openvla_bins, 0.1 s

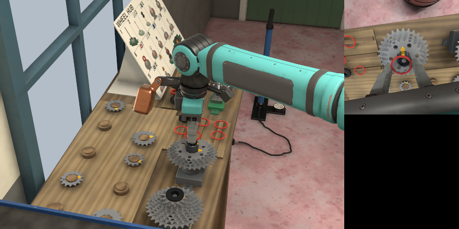R 53 46 1263, 0 82 57, -13 57 -81, 42. Base. Camera 896, 0 -82 -57

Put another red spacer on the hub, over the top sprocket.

128 129 128 128 128 128 68 128 128 128
